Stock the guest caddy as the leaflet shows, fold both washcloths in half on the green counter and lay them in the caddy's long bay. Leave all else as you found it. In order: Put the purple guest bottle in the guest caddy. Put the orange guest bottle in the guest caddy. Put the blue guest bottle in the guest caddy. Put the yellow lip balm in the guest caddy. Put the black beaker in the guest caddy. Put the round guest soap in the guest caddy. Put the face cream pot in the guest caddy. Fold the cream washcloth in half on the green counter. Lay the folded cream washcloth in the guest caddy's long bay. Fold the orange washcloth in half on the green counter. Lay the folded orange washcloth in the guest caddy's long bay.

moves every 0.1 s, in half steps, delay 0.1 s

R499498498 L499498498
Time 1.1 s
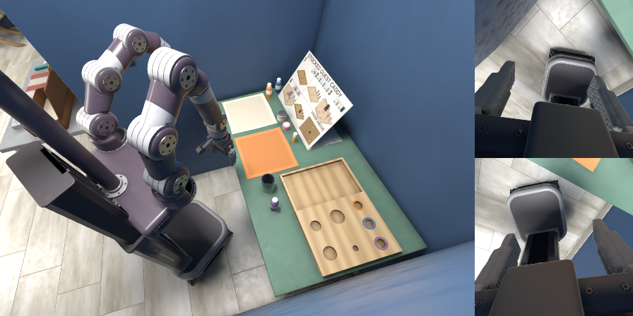C557 R471705381500600499579500438094e457583361 L427715477500600499579499439094e400606440

R503498497 L490496495500494500500
R509498495500502500500 L477494489500482500500
R514496491500504500500 L464490483500472500500
R516496490500506500500 L456488480500466500500
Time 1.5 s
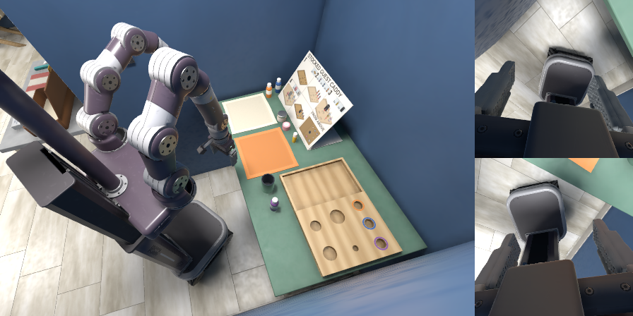C557 R472705381500600499578500438094e458582361 L424714476500600499584499446094e399604440

R514496491 L452488479500462500500
R514498493502504499500 L452488479500462500500
R518496491502506499500 L452488479500462500500
R524496489499506498500 L452488479500462500500
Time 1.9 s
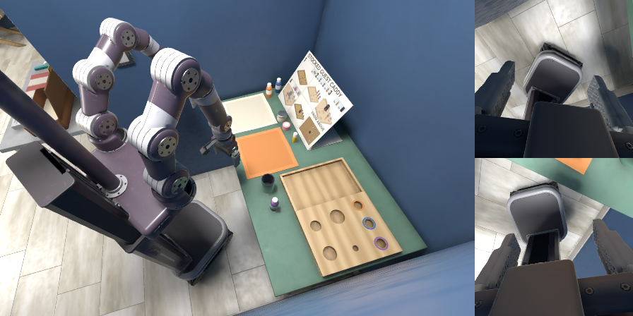C557 R475705379499600500576501435094e460582360 L414712472501600500595499470094e393599438

R527494486499506498500 L452486479501462502500
R527496486500508500500 L451488478501464502500
R527496486500508500500 L451488478500464500500
R527496486499508498500 L452488479498462501500
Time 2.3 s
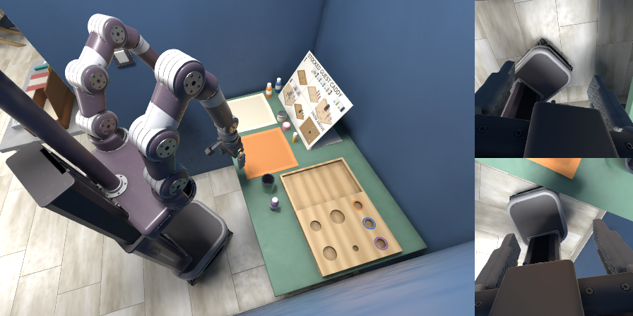C557 R481704377499600500572501431094e462582357 L404710468501600500600499498094e387594435

R527494486499508498500 L452488479498462501500
R527494488500508500500 L452488479500462500500
R526494488500506500500 L452488479500462500500
R525496487500506500500 L452488479501464502500
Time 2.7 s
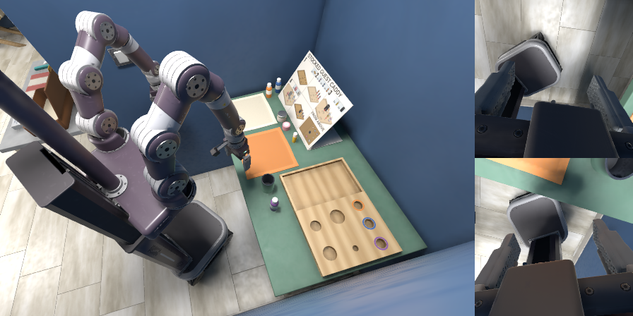C557 R487703375499600500568500427094e465582356 L394707464501600500597499526094e381590432

R525496487499508498500 L451488478499464503500
R527496486501508497500 L452488479498462501500
R522496490 L452488479500462500500
R516496492500504500500 L452488479500462500500
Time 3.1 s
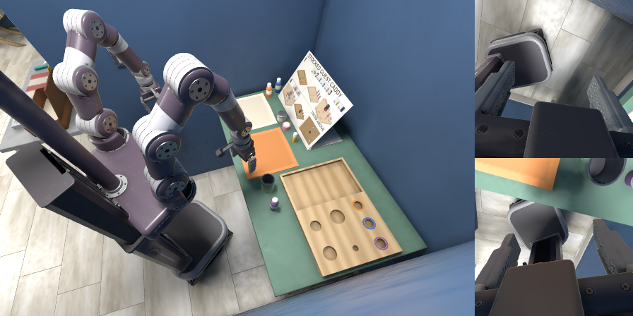C557 R493703372500600501565500424094e468583354 L384705460501600500586500551094e375587429

R512496493 L452488479501464502500
R511498494500504500500 L452488479501464502500
R510498492 L457490482500466500500
R510498492499504498500 L465492485498472501500
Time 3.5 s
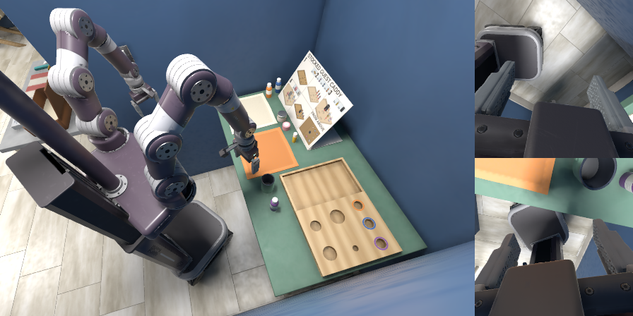C557 R495702371500600500563501422094e469583353 L374703455501600500569499572094e369584425

R509498495 L477494489498484501500
R503498497
R499498498
L500498500501500502500
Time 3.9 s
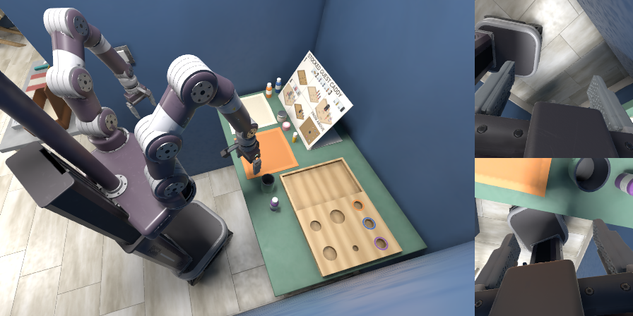C557 R497702370500600500562500421094e470583352 L370702454501600500561500579094e366583424

hold
hold
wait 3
R499498496 L499498496
hold
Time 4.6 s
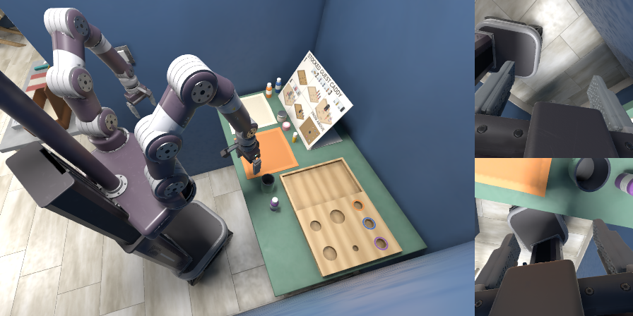C557 R497702370500600500562500421094e470583352 L370702454500600500561500579094e367583424

hold
hold
B500500499
B503497492
B508493480
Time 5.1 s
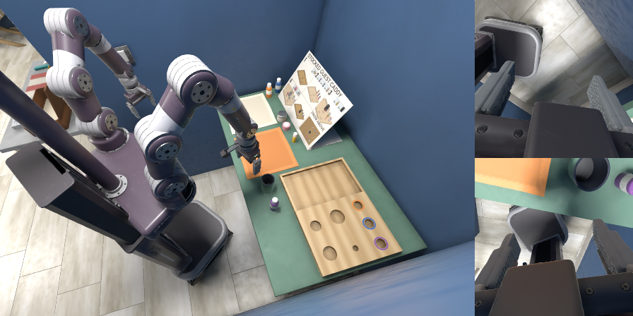C557 R497702370500600500561500421094e470583352 L370702454500600500561500579094e367582423

B513489466
R506502500501500502500 B517484453
B520480443
B523477434
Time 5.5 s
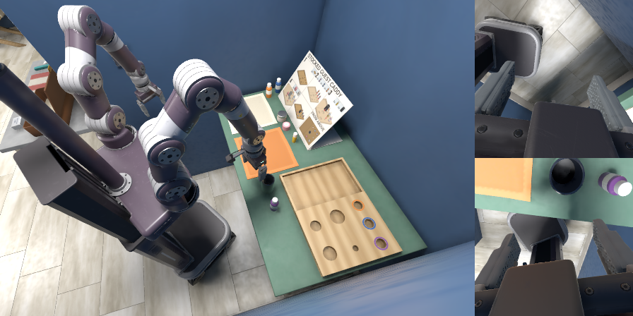C557 R504702361500600500554500416094e476583346 L386702456500600500568500573094e380582426

B525475428
B527473424
B527472422
B526473425
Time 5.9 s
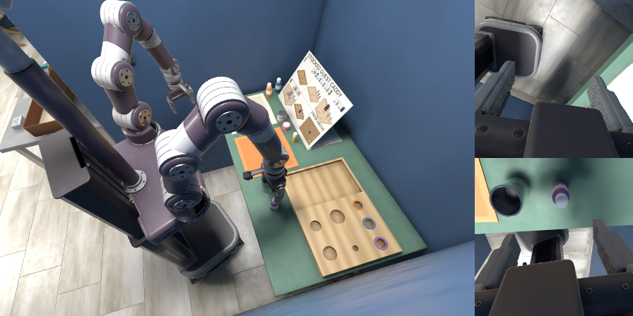C557 R520702339500600500535500406094e489583329 L424702456500600500582500558094e411582428

R499498496 B525475429
B524477434
L496498500 B520481443
B516484454
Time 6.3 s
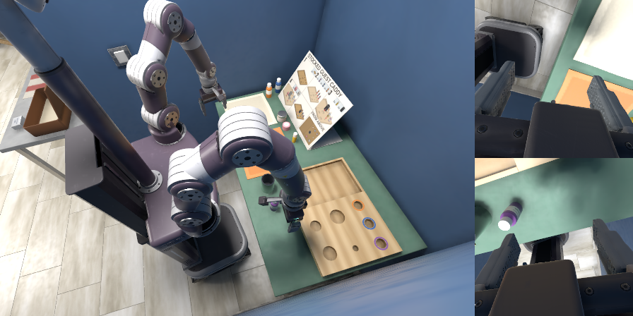C557 R531702313500600500515500401094e498583310 L461702448500600500592500539094e443582423

B512489467
B507494481
hold
hold
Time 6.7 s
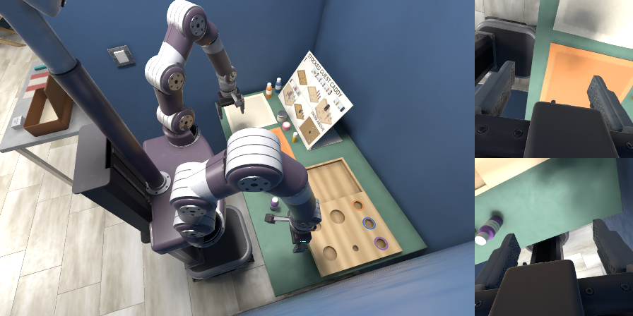C557 R534702299500600501505501400094e501583300 L479702440500600500596500529094e458582418

hold
hold
hold
hold
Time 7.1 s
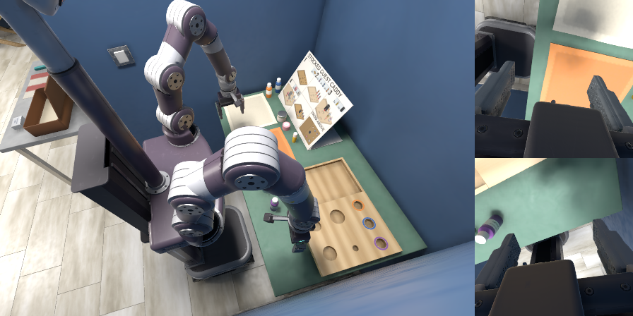C557 R533702300500600500505500400094e501583300 L478702441500600500596500529094e458582418

hold
hold
hold
R497502499 L497502499
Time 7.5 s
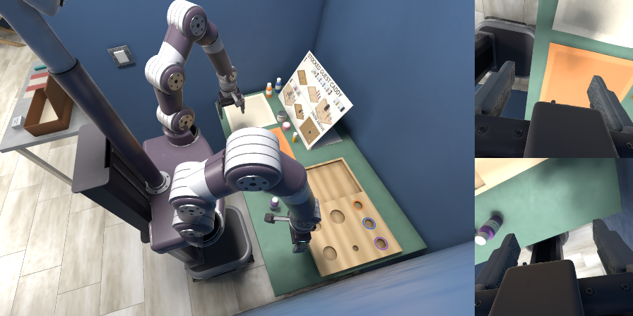C557 R534702300500600500505500400094e501583300 L479702441500600500596500529094e458582418

R499506498e500508500 L499506498e500508500
R500508500e498510501 L500508500e499510498
hold
hold
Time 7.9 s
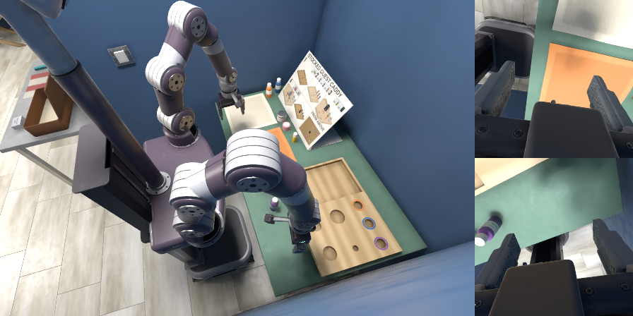C557 R534703300500600500505500400094e501584300 L479703441500600500596500529094e458584418

R497498499 L497498499
hold
hold
R488502526500490500500
R480506554499478498500
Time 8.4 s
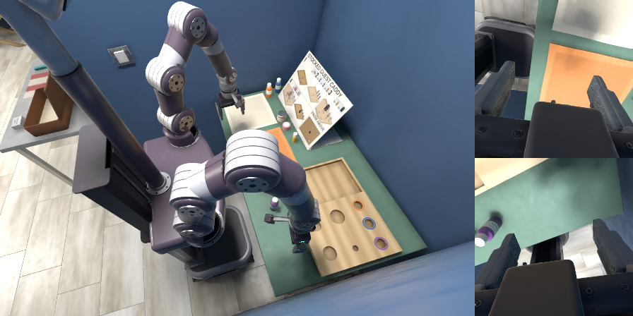C557 R534703300500600500505500400094e501584300 L479703441500600500596500529094e458584418

R471510579500470494500
R470516592503466490477
R468522599506464487500
R468528599506464487476
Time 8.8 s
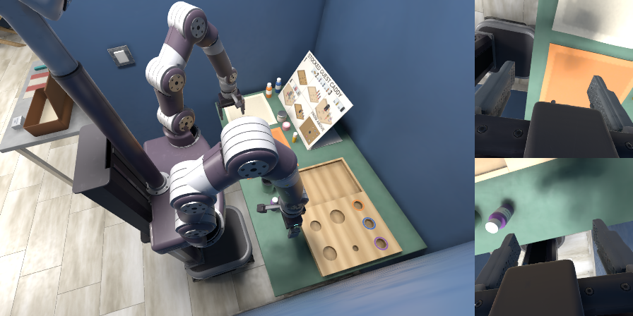C557 R529706314504600500524499403081e499584309 L479703441500600500596500529094e458584418

R471536594505464492500
R472546587503464497500
R480550563502474499500
R489544538502486499500e511540534 Le501500502
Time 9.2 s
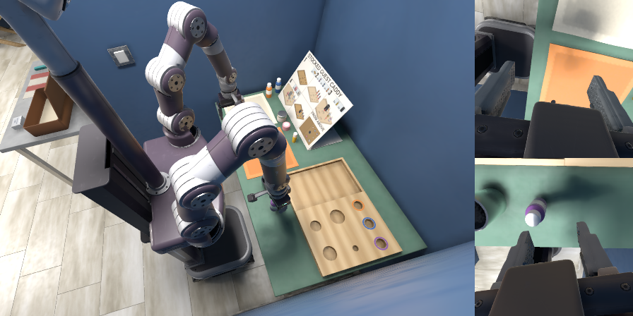C557 R523714333509599504548500412057e501590322 L479703441500600500596500529094e458584418

R494526519e504526516
Re495508504
hold
hold
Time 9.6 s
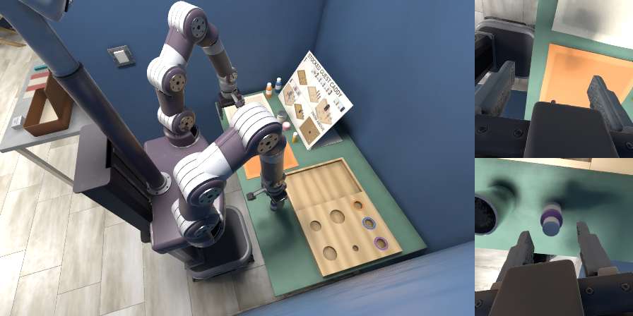C557 R522720338509599505553500415057e503595327 L479703441500600500596500529094e458584418

hold
hold
hold
R502498499
hold
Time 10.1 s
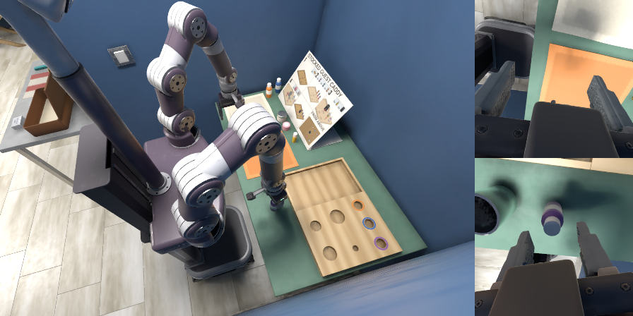C557 R522720339509599506553500415057e502595327 L479703441500600500596500529094e458584418

hold
hold
R496518501500500500494
R495536504500500500492
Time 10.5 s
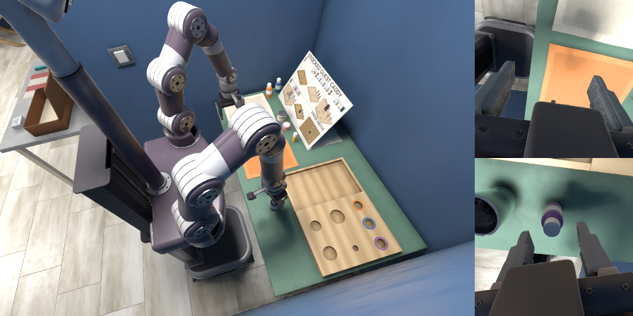C557 R522720339509599506553500415057e502595327 L479703441500600500596500529094e458584418

R500550504
R503554503
R503548501
R500536500500500500496
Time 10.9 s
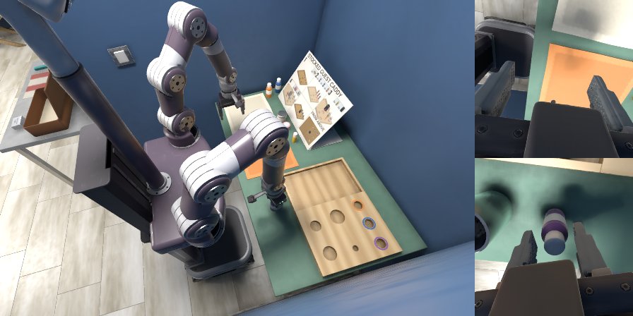C557 R522731340509600505553500415049e508604331 L479703441500600500596500529094e458584418

R500520500
R499508498500500500483
R499502498
R497502499
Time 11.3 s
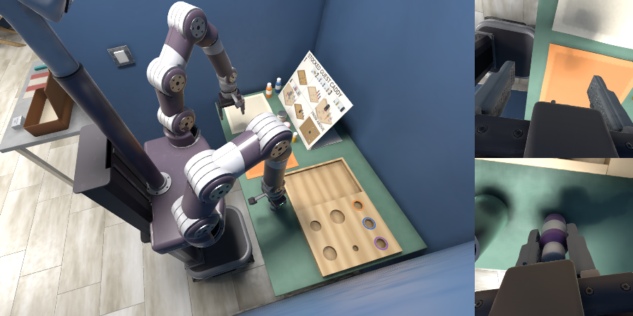C557 R523735340508600505553500415033e511609333 L479703441500600500596500529094e458584418

Re447514466
R497502499500500500494e446514464
Re446514464
Re446514464
hold
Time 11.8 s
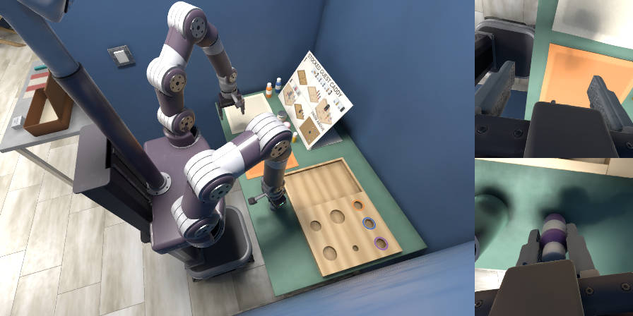C557 R523735340509599505553500415032e511609333 L479703441500600500596500529094e458584418

hold
R506474500
R520448501500502500500
R547432506500506500500
R574434511500510500500
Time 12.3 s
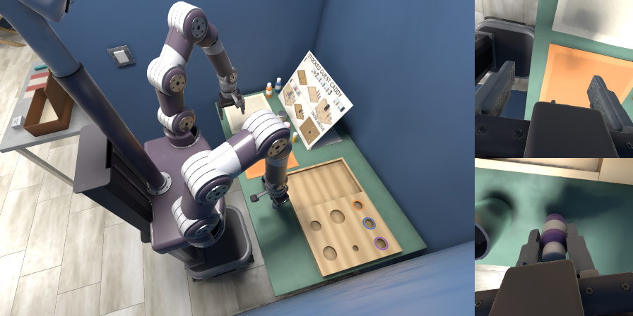C557 R526728341509600505552500415032e509604331 L479703441500600500596500529094e458584418

R595442514500512500500
R601450514500512500500
R605458514502510499500
R606466516501508497500
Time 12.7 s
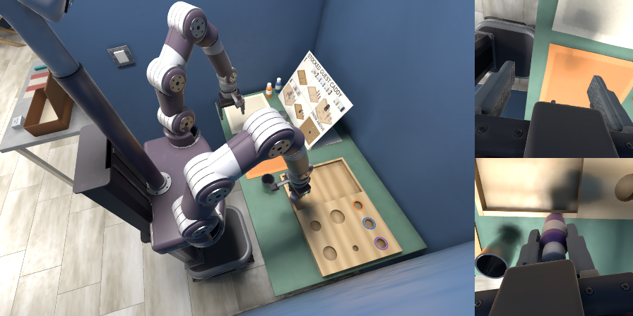C557 R546717344508600505545500411032e510599326 L479703441500600500596500529094e458584418

R606474516499508498500
R606480516499508498500
R609490517501508497500
R602502516501506497500
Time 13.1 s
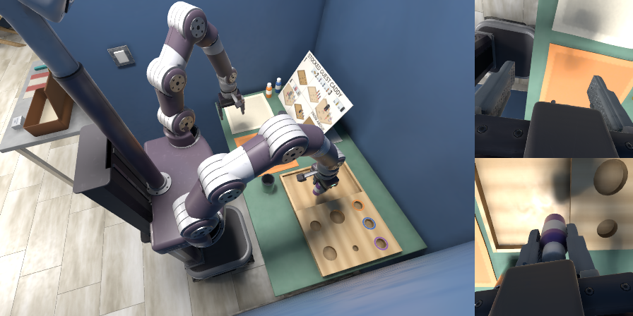C557 R569712348508600504540500408032e518604326 L479703441500600500596500529094e458584418

R577518512
R547530506501502497500
R518522504
R504508500
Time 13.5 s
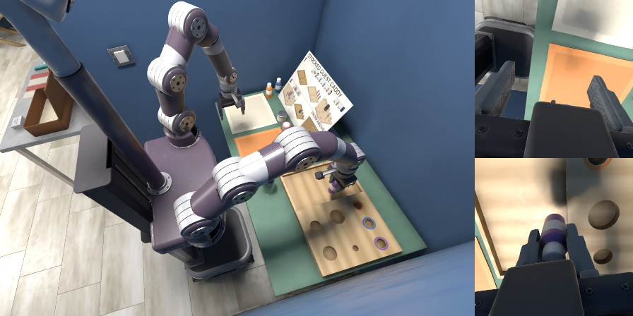C557 R583716350509600504537500407032e526616327 L479703441500600500596500529094e458584418

hold
hold
hold
hold
B502501497
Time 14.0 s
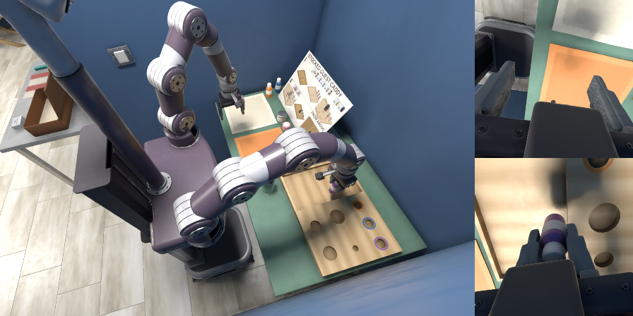C557 R584717350509599504537500407032e527617328 L479703441500600500596500529094e458584418

B509505487
B518510472
B528514458
B536518446
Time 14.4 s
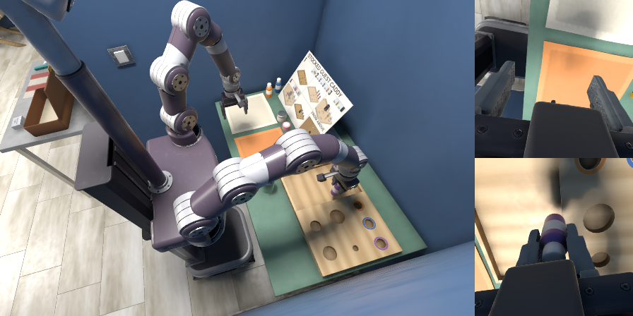C557 R586716347510599504534500406032e529617327 L485703441500600500597500525094e464584420

B543521436
B547523429
B549524426
B550524425
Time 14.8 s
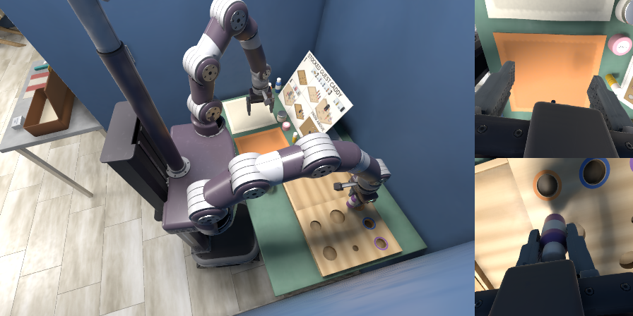C557 R600717333510599502517500401032e539617323 L517703444500600500600500508094e492584426

B548523428
B544521433
B538519443
B531515454
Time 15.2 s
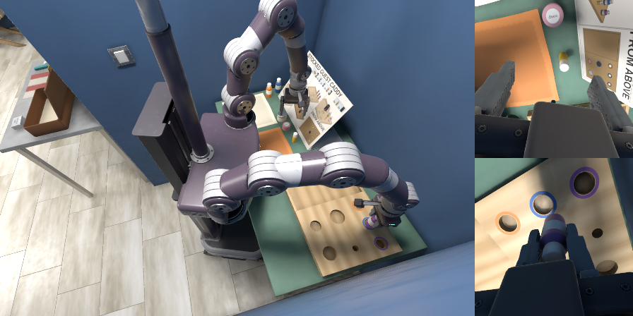C557 R610717315510599500498500400032e550617315 L550704440500600500599500489094e525584426

B521511468
B511506482
hold
hold
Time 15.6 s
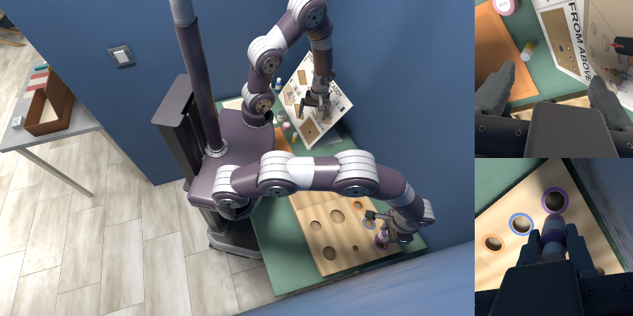C557 R615717302510600499485500401032e554616311 L571704433499600500597501476094e541584424

hold
hold
hold
hold
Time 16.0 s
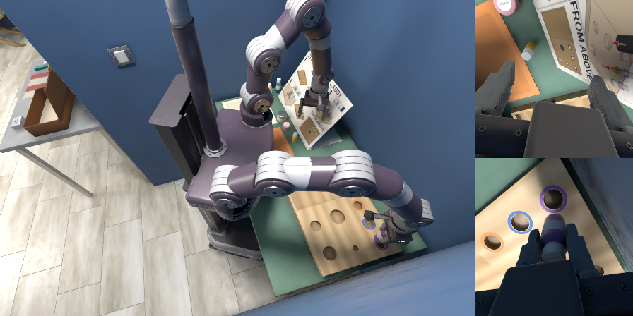C557 R615717302510599499485500401032e554617311 L570703433500600500597500477094e541584424

hold
hold
hold
hold
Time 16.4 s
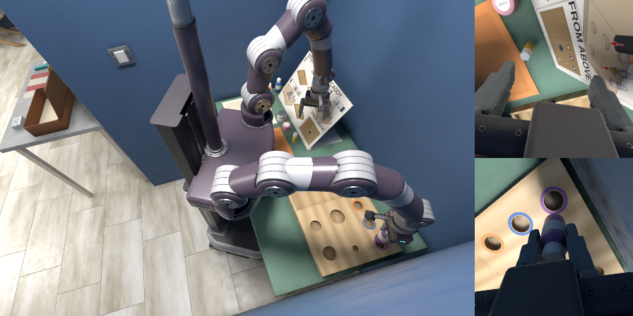C557 R615717302510599499485500401032e554617311 L571703433500600500597500477094e541584424

R519508499 L480494522500498500500
R538518499 L459488545
R533528498 L443488566500500500500
R521532499499498498500 L436492575500502500500
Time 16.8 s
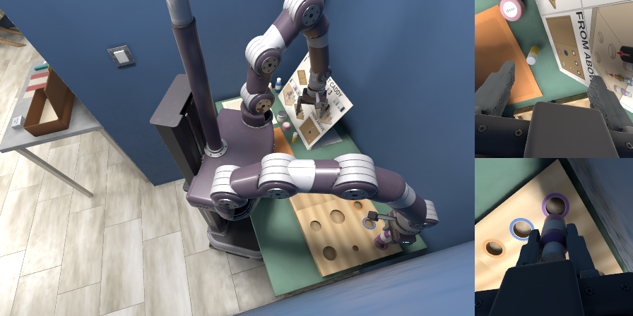C557 R619719302509600499485500401032e557621311 L567702438500600500597500477094e538583426

R508520499 L444504561
L460516541
L477514519
L492504507
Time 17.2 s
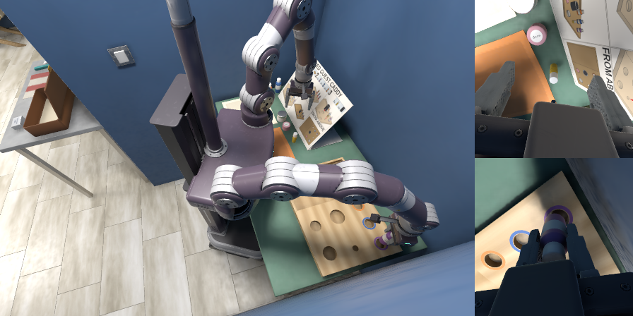C557 R622724301510599499486500401032e559627311 L556703450501600499597499476094e533583433

R497498499
hold
hold
hold
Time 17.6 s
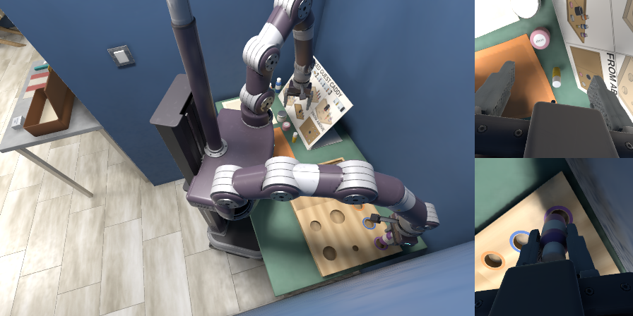C557 R622724301510599499486500401032e559627311 L556704451500600500597500476094e533583434

hold
R496498500
hold
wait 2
R496504495
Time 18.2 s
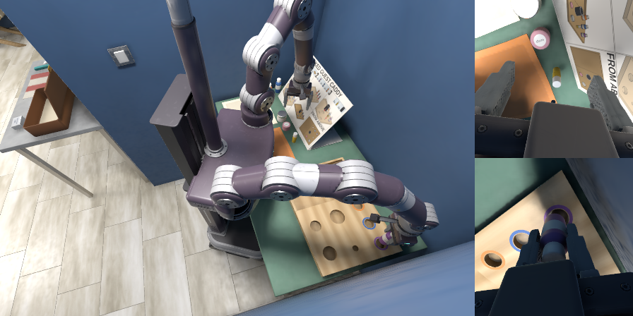C557 R622724301510599499486500401032e559627311 L556704451500600500597500476094e533583434

R495510493
R495514493
R496516495
R497520497
